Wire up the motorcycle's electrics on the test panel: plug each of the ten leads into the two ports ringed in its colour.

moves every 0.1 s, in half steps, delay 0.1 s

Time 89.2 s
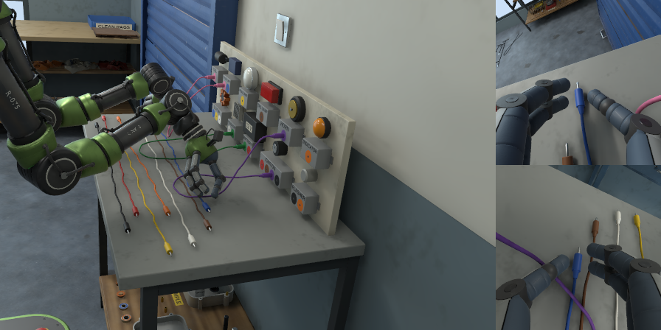C524 R489637517524557421425460448020t500481645i512518647m488518646e406616490 L434637665462557573590540516020t500519646i512482647m488482647e367620579

R497528490 L495528502
R498518495 L497514501500502500500
hold
hold
hold
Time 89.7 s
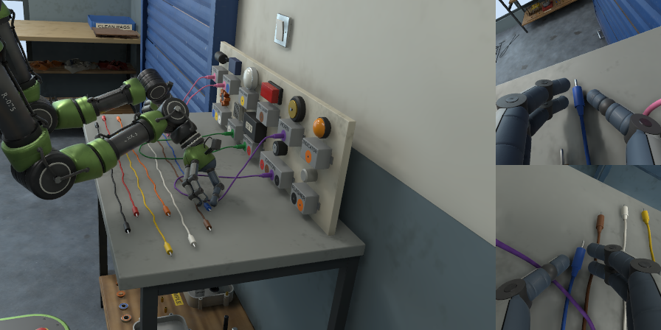C524 R489642516526557422426461446019t500481645i512518647m488518646e404617487 L433641666464557574591540514019t500518646i512482647m488482647e364620578

R500506496497500503500t500504500i500495500m500495500 L497508497499500504500t500495500i500505500m500506500
R500510494495500507500 L498512495497500507500
R499514493494500510500t500504500i500495500m500495500 L497514492496498509500t500495500i500505500m500506500
R498514495495500513500t500503501i500494500m500495500 L496514494494498510500t500496501i500505500m500506500
R495516496495500513500t500503501i500494500m500495500 L493516495493498512500t500497501i500505500m500506500
R495516496494500515500t500500501i500494500m500495500 L495516496492500514500t500503501i500505500m500501499
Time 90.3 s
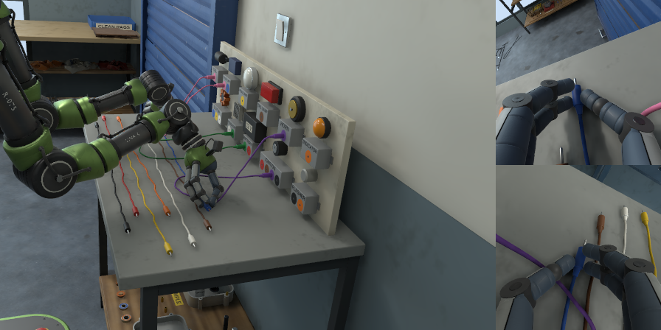C524 R489642516524556421427457447007t500488644i512512647m488513647e405617488 L433642665462556574589543514005t500510645i512488647m488488647e365620579

R495516496494500515500t500496501i500494499m500500499 L494516498494500515500i500506500
R496516494494500515500i500494499 L494516498492500514500i500506500
Ri500495500 Li500506500
R493514495496500509500i500496500 Li500506500
Rt500501500i500496498m500494498 Lt500491496i500510495m500513495
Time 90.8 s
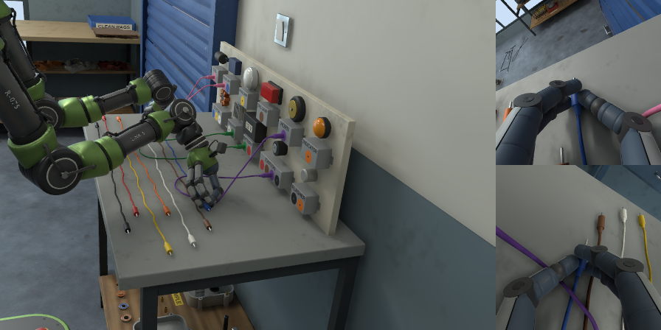C524 R490643516521556420431450448000t500492643i512504646m488514647e407616490 L433643665458555572586550512000t500508644i512496647m488486647e368619580

Rt500514493i500486492m500483493 Lt500478487i500520488m500524489
Rt500526484i500477485m500473487 L493514495t500470478i500526481m500532482
Rt500527481i500475484m500470484 L493510495499500504500t500472480i500524483
Lt500474482
Rt500523484i500480486 L493510495i500520486
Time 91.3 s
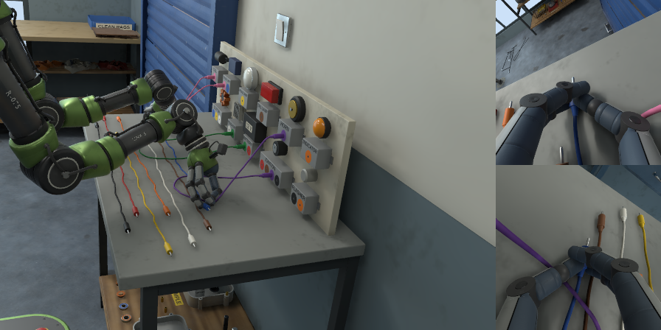C524 R489643516519556419432449448000t500498640i512496643m488514647e408616490 L433643665457555572585551512000t500503640i512504643m488486647e369619580

R493500495 L493504495
R491484501 L493494495
R490448509 L493474497
R489402522 L494444498499504502500
R487360532500492500500t500521486i500483489m500471485 L496420499500514500500
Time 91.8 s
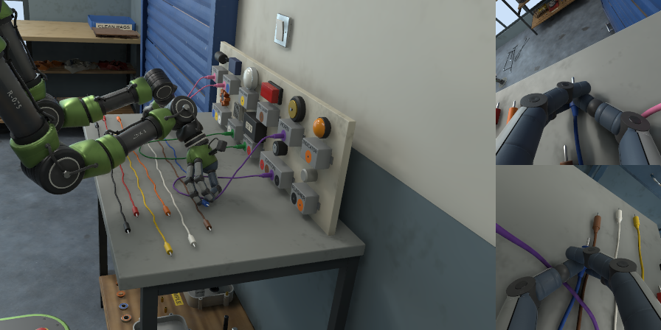C524 R488640517519555419432448449000t500498640i512495642m488514647e408616490 L432642665457555571585552511000t500503640i512505643m488486647e368619580

R484332541503480499500t500517490i500487492m500475488 L496412499499526497500t500479487i500516490m500529486
R479330552503466499500t500512494i500491495m500480491 L494418498500538496500t500483491i500512493m500524489
R474340569505452498500t500511494i500491495 L494426498500544496500t500488495i500507496m500520492
R471368590505442498500t500515492i500488493m500477490 L495434496500546496500t500491496i500505497m500517493
R469402610505434498500t500518489i500485490m500475488 L495442496500548496500i500506496
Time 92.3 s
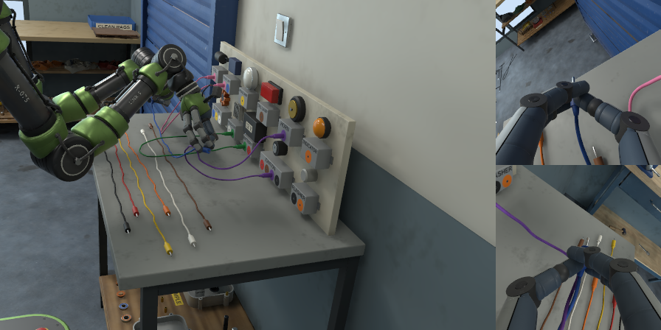C524 R485606529538557428446450432000t500497640i512496643m488514647e410611500 L432625665476557579586550490000t500503641i512502644m488487648e364620580

R468436623506430496500t500521486i500482488m500472485 L495446496499548493500
R470464628506426496500t500518489i500485490m500475487 L494450498499548493500
R470480630508426497500t500515491i500488492m500477489 L494450498500548494500
R470490628508424497500t500518489i500486491m500474487 L494450498500548494500
R472494629508424497500t500521486i500483488m500472485 L494450498500548496500
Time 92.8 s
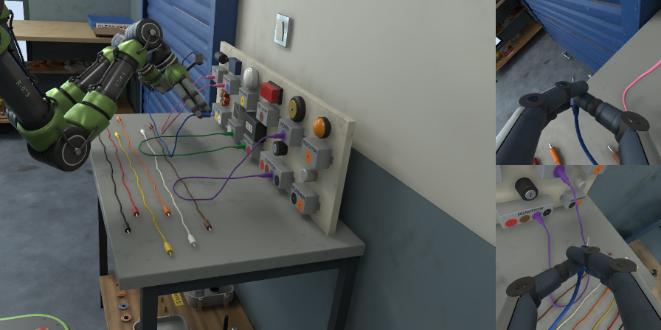C524 R481597553567558454480454414000t500497640i512496643m488513647e406610505 L432616665503558581581546464000t500503641i512502644m488487648e360621579

R471496631508424497500t500524483i500480486m500469483 L494450500498548495500
R472496635508426497500 L495450502498548495500
R471496642510428497500i500481487 L497450503499548493500
R472496650509432499500 L498446506500548494500
R470494662507436499500 L499442508500548494500
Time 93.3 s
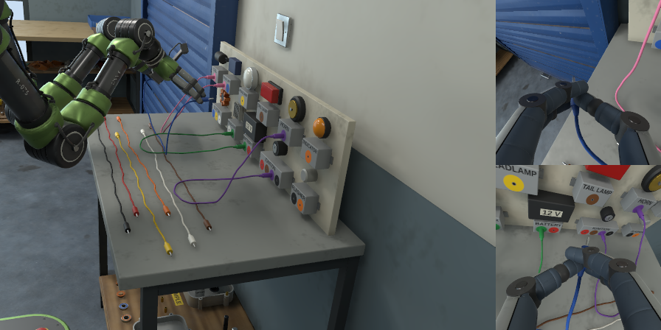C524 R476597582581558495525458413000t500498640i512495642m488513647e404609507 L432606665532558575566543438000t500503641i512502644m488487648e359621583

R470496671505448498500 L504440517500548496500
R470496682505462498500 L512438530500546496500
R480500686504478500500 L530446542500536496500
R497508684 L555464552499524497500
R523518658 L571484548
